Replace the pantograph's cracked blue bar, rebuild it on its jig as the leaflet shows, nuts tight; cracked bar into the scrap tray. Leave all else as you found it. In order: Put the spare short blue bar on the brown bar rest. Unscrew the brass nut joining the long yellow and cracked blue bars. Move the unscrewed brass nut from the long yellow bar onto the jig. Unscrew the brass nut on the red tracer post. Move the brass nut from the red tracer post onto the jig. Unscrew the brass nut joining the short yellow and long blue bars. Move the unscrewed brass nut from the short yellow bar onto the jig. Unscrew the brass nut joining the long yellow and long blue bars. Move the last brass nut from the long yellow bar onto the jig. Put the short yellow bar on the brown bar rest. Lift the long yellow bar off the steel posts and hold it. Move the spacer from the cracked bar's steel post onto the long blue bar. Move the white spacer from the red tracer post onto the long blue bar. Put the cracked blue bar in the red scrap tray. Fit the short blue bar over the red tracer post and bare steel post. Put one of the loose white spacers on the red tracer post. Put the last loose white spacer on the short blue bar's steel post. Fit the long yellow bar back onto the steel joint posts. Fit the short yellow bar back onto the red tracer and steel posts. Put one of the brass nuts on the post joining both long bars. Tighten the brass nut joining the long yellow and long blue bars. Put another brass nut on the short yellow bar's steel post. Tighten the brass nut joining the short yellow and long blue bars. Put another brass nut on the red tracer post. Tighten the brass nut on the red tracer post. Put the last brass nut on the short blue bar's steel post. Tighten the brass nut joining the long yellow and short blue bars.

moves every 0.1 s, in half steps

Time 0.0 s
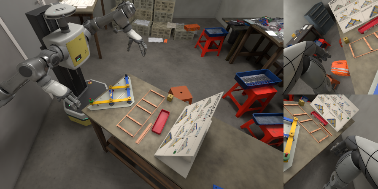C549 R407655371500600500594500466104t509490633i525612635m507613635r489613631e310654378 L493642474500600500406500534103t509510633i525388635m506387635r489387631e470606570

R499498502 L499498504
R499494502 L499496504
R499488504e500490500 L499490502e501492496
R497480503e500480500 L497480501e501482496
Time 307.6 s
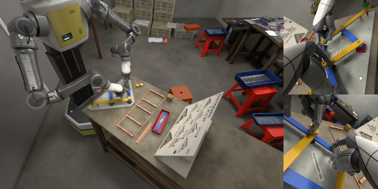C549 R466695416505600501599495516000t527586601i531619631m506544570r489541563e359663380 L474690453500600500484500599039t512487634i517411636m507453580r489457571e485649563

L523500520
L532500511
L535500501
L535500491i498497500
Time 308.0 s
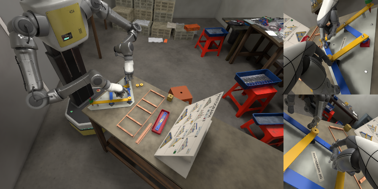C549 R466695416505600501599495516000t527586601i531619631m506544570r489541563e359663380 L480690455500600500484500599036t512487634i517415636m507453580r489457571e486645567

L528500480
L511498472i498495499
L499498470
L487500468i500497500
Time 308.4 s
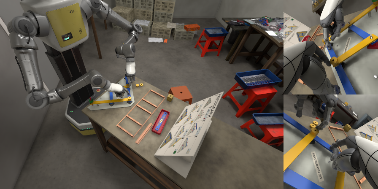C549 R466695416505600502599495516000t527586601i531618632m506544570r489541563e359663380 L482690450500600500484499599036t512487634i515416635m507453580r489457571e488645562

L477498467
L477498473i502493501
Ri499492502 L482498483
hold
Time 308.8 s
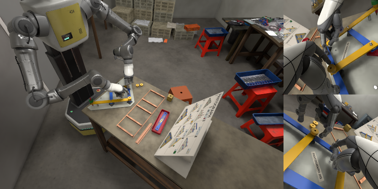C549 R466695416505600502599495516000t527586601i531619631m506544570r489541563e359663380 L479690445500600500484500599039t512487634i516409636m507453580r489457571e488648557

Ri499492502 Li500501500
Lt500501500i500499500
R496508499 L500500500500498500500t500498500i500503500
R496494499 L501500498500494500500i500504500
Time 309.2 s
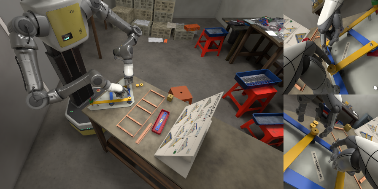C549 R466695416504600501599496516000t527586601i531619631m506544570r489541563e359663380 L479690445500600500483500599038t512487634i516410636m507453580r489457571e488648557

R496468499i499491503 L499500497500492500500
R496438499i499492503 L499498497500490500500t500498500i500505500
R488428479i500502500 L499496497498490499500i500505500
R476440452i501507498 L497498495498490499500i500505500
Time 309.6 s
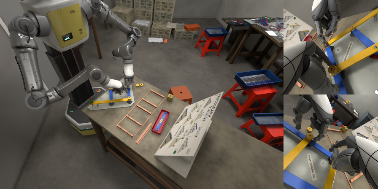C549 R464683412501600500599499516000t527586601i530612633m506544570r489541563e362658375 L479690444499600499476500597033t513484634i516416636m507453580r489457571e486650556

R466462425i501507498 L497500495501490498500t500498500i500505500
R462480413 L497500495503490499500t501498500i500506500
R459490408i500502499 L499498496500488500500t501497500i500506500
R457494409 L499498497500490500500t501496500i500506500
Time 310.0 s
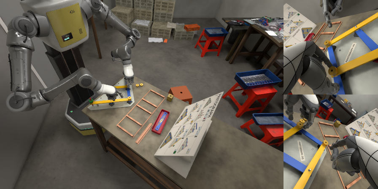C549 R456679394500600500599500516000t527586601i531618631m506544570r489541563e351650366 L479690443499600500468500595027t513482634i516423636m507453580r489457571e484653554

R457496409 L499500497500490500500t501496500i500506500
R459494410 L499500497500490500500t501496500i500506500
R462494413 L499500497500490500500t501495500i500501500
R464494420 L501500498501490498500t501495500
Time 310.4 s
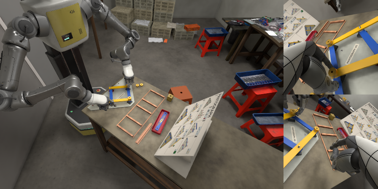C549 R448678375500600500599500516000t527586601i531618631m506544570r489541563e338640359 L479690442499600500461500592020t514477634i517427636m507453580r489457571e483655552

R469496435 L501500498501490498500t501495500
R479496457 L501498498500490500500t501495500
R489498477 L499498497500490500500t501496500
L499500497498490499500t501496500
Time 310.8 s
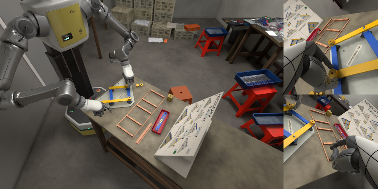C549 R444678366500600500599500516000t527586601i531618631m506544570r489541563e332635357 L479690441500600500454500589015t515471634i517426636m507453580r489457571e481657550

L501500498t501496500
L500498500500498500500t501496500
L499498502t500499499i500504499
R499498502 Lt501493498i501509498m500500498r500500499
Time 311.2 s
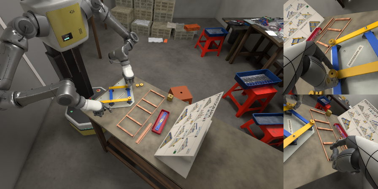C549 R444678366500600500599500516000t527586601i531618631m506544570r489541563e332635357 L479690441500600500453500588012t515470634i517428635m507453580r489457571e480658549

Lt501487496i502515496m500500496r500500497
Lt501484495i502515495
Lt501484496m500500497r500500497
Lt501484496m500500497r500500497
Lt501484496m500500497r500500497
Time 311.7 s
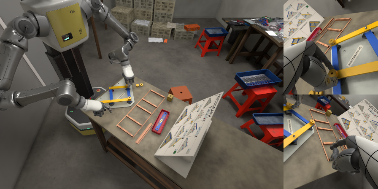C549 R444678366500600500599500516000t527586601i531618631m506544570r489541563e332635357 L479690441500600500453500588008t516468634i517433634m507453576r489457568e480658549

Lt501484495m500500497r500500497
Lt501484495m500500497r500499497
Lt501484495m500500497r500499497
Lt501485495m500500497r500499497
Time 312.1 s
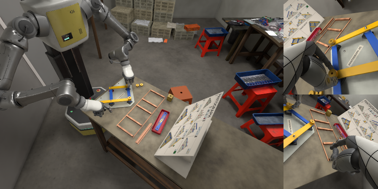C549 R444678366500600500599500516000t527586601i531618631m506544570r489541563e332635357 L479690441500600500453500588008t516468634i517433634m507453571r489456563e480658549

L500498500500512500500t501485495m500500497r500499498
L500498500500532500500t501485495m500499498r500499498
L499498502500546500500t501484496m500499498r500498499
L499498502498550499500t501485496i502512497m500499499
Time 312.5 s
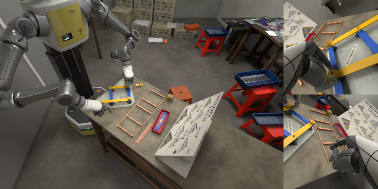C549 R444678366500600500599500516000t527586601i531618631m506544570r489541563e332635357 L479690441500600501471499596008t516467633i517433634m507452568r489454561e485653552

L499498502498550499500t501485496
L499498502499552502500t501485495
L500498500499552502500t501486496i502513496
L500498500499552502500t500486496
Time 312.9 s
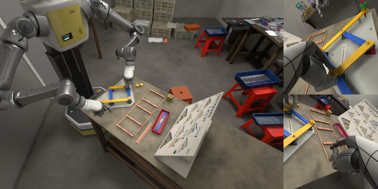C549 R444678366500600500599500516000t527586601i531618631m506544570r489541563e332635357 L479690441500600500507500600008t516467634i517433635m507452568r489453561e493641553

L500498500500552500500t500486496
L500498500500552500500t500486496
L499498502500552500500t500486496
L499498502499552502500t500486496
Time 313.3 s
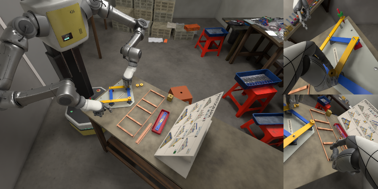C549 R444678366500600500599500516000t527586601i531618631m506544570r489541563e332635357 L479690441501600500543500590008t516467634i516432635m507452568r489453561e501629549

L500498500499538502500t500486496
L498498499500518500500t500486496
Lt500486496
Lt500486496
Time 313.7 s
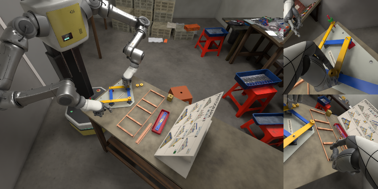C549 R444678366500600500599500516000t527586601i531618631m506544570r489541563e332635357 L479690441500600500557500582009t516467634i516432635m507452568r489453561e503625546

Lt500487496
Lt500494498i501507498
Lt500501500i500499500
hold
L500498500i500499500
L502498501500502500500t500501500i500499500
Li500498500
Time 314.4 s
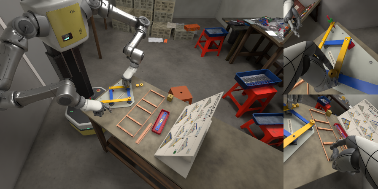C549 R444678366500600500599500516000t527586601i531618631m506544570r489541563e332635357 L479690441500600500558500582012t515469634i516430635m507452568r489453561e503625546

Lt499505500i500495500m500500501r500501501
Lt499506500i500495500m500501506r500502505
L497498501t499506500i500496500m500502508r500501506
Lt500502500m500502508r500501506
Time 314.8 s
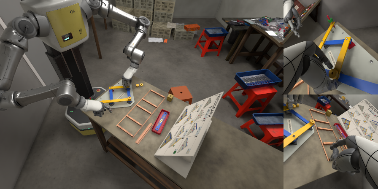C549 R444678366500600500599500516000t527586601i531618631m506544570r489541563e332635357 L479690441500600500558500581019t514475634i516425635m507453573r489455565e503625546

Li500499500m499500506r500501505
Lm500500502r500501504
L499490502m500500502r500501503
L499474502m500499502
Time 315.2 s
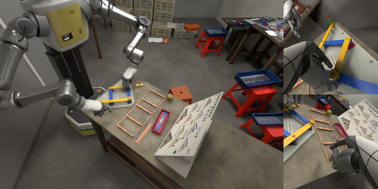C549 R444678366500600500599500516000t527586601i531618631m506544570r489541563e331635357 L479689441500600500558500581020t514475634i516424635m507454578r489456570e503625546

L508466507500492500500
L522470516500480500500e505480523
L535480522500470500500
L540490524500466500500
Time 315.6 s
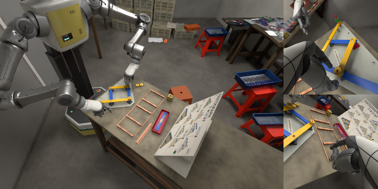C549 R444678366500600500599500516000t527586601i531618631m506544570r489541563e331635357 L484683443500600500547500588020t514475634i516424635m507453580r489457571e504621551

R497498509 L542498527500464500500
R495500521 L540500526500464500500
R490500543 L540500526500464500500
R485502564 L540498524500464500500
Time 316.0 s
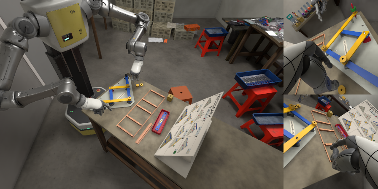C549 R443678371500600500599500516000t527586601i531618631m506544570r489541563e331636358 L493683448499600500522500598020t514475634i516424635m507453580r489457571e502623560

R481504582 L542500527501462498500
R479506592 L540500526499462497500
R478504596 L538504524498466499500
R478504596 L537512523500468500500
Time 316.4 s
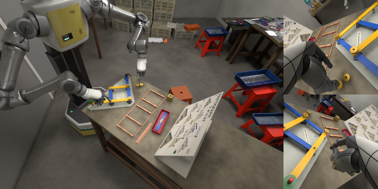C549 R439679390500600500599500516000t527586601i531618631m506544570r489541563e330644363 L502684454499600500495500600020t514475634i516424635m507453580r489457571e498626567

R480506590 L526522517501476498500
R482506585 L512530508
R485504569 L502526501501498498500
R488502549 L498512499
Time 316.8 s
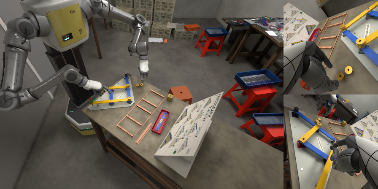C549 R436680406500600500599500516000t527586601i531618631m506544570r489541563e332653369 L506689456500600500484500599020t514475634i516424635m507453580r489457571e495630568

R492500525
R497498509
hold
hold
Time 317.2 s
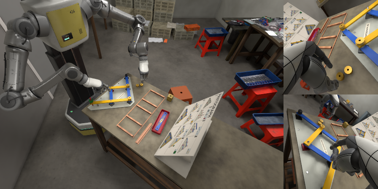C549 R435681410500600500599500516000t527586601i531618631m506544570r489541563e333655371 L506689456500600500484500599020t514475634i516424635m507453580r489457571e495631568

hold
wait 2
L496496501
hold
hold
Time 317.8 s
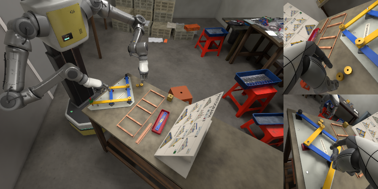C549 R435681410500600500599500516000t527586601i531618631m506544570r489541563e333655371 L505689456500600500484500599020t514475634i516424635m507453580r489457571e495630568

L498502499
L498512499
L499526497
L499538496
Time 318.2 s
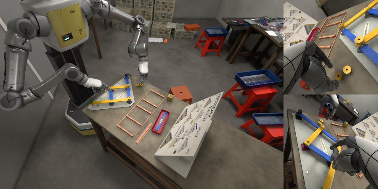C549 R435681410500600500599500516000t527586601i531618631m506544570r489541563e333655371 L505692455500600500484500599020t514475634i516424635m507453580r489457571e495632567

L498546493
L497538495
L498526499
L497514501
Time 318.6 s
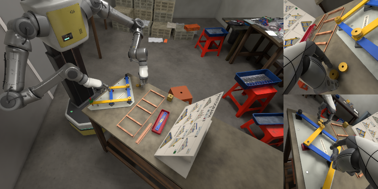C549 R435681410500600500599500516000t527586601i531618631m506544570r489541563e333655371 L505700454500600500484500599020t514475634i516424635m507453580r489457571e493637566

hold
hold
hold
Lt501496500i500503500
hold
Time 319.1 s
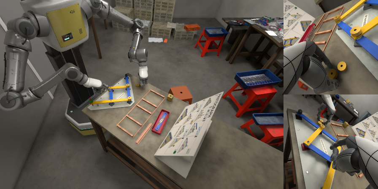C549 R435681410500600500599500516000t527586601i531618631m506544570r489541563e333655371 L505701454500600500484500599018t515473634i516425635m507453580r489457571e492638566

Li500503500
Lt501497500i500503500
Li499503500
Li499504500
Lt500497500i500504500
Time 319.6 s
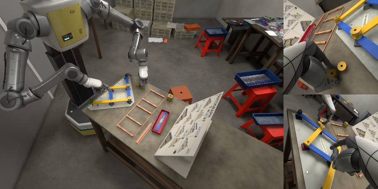C549 R435681410500600500599500516000t527586601i531618631m506544570r489541563e333655371 L505701454500600500484500599013t515470634i516428635m507453580r489457571e492637566

Li500504500
Li500505500
Lt500501500i500501500
Lt500497500i501504499
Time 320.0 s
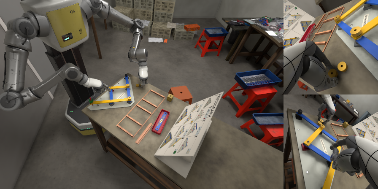C549 R435681410500600500599500516000t527586601i531618631m506544570r489541563e333655371 L505701454500600500484500599011t515469634i516431636m507453580r489457571e492637566

Lt500492498i501508497m500500497r500500497
Lt501489497i502510497
Lt501489497m500500496r500500497
Lt501489497i501509497m500500497r500500497
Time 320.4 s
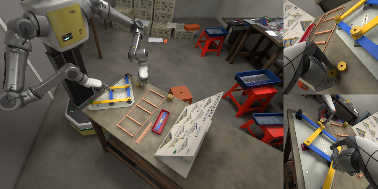C549 R435681410500600500599500516000t527586601i531618631m506544570r489541563e333655371 L505701454500600500484500599008t516467634i517432635m507453576r489457568e492637566

Lt501489497m500500497r500500497
Lt501489497m500500497r500500497
Lt501490498m500500497r500499497
R497502501 L499494502
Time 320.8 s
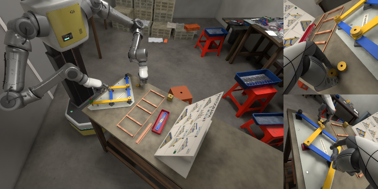C549 R435681410500600500599500516000t527586601i531618631m506544570r489541563e333655371 L505701454500600500484500599008t516467634i517432635m507452573r489456564e492638566

R497512501 L499482502t501490498m500500497r500499497
R497526501 L498466499t501489497m500500497
R497542501 L498440499
R497554501 L492422499t501489497m500499497r500499499
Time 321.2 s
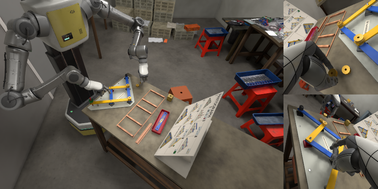C549 R434688410500600500599500516000t527586601i531618631m506544570r489541563e331657373 L505692454500600500484500599008t516467634i516432635m507452569r489455561e494634566

R497550501 L463428490
R497540501 L429454478
R498530499 L408476471
R498522499 L401490469
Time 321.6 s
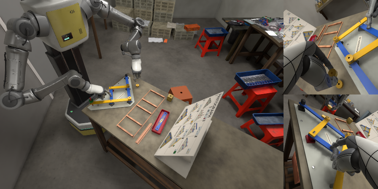C549 R435695410502600500599498517000t527586601i531620630m506544570r489541563e328659376 L490683450500600500484500599009t516467634i516432635m507451567r489454561e495634563

R498522499 L399496468
L401500469e484546448
R500516500i500497502 L399500468t501490497r500499499e481548443
L401498469e477550437
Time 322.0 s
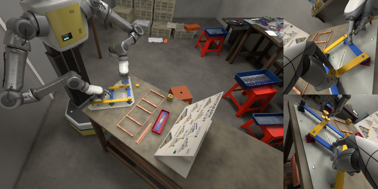C549 R435695410504600501598495517000t527586601i532621630m506544570r489541563e326659377 L468683443500600500484500599009t516467634i516432635m507451567r489454560e491645553

Ri499496502 L405498470e474548439
L414498473
L435496480
Ri498495502 L458498488
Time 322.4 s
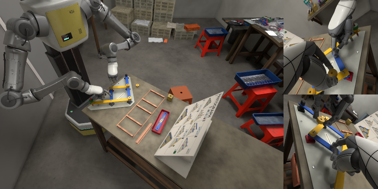C549 R435695410505600502598495517000t527586601i532621630m506544570r489541563e326660377 L452682438500600500484500599009t516467634i516432635m507451567r489453560e485654541

Ri498494502 L479498495499500502500
hold
Ri498494502
Ri498493503
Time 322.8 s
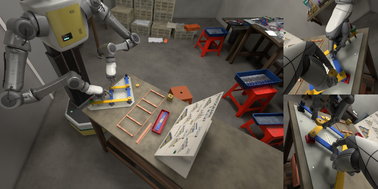C549 R435695410505600501598495517000t527586601i531620630m506544570r489541563e326660377 L450682437500600500484500599009t516467634i516432635m507451567r489453560e484655539

hold
hold
Ri499492503 L501500503
L503502503
hold
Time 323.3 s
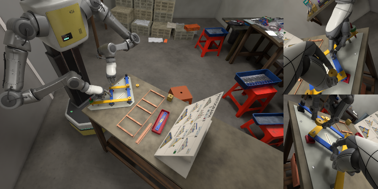C549 R435695410505600502598495517000t527586601i531620630m506544570r489541563e326660377 L450683437500600500484500599009t516467634i516432635m507451567r489453560e484655539

Ri499491503
L500498500
hold
hold
Ri499491503
hold
Ri499490503
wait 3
Ri498489504
hold
hold
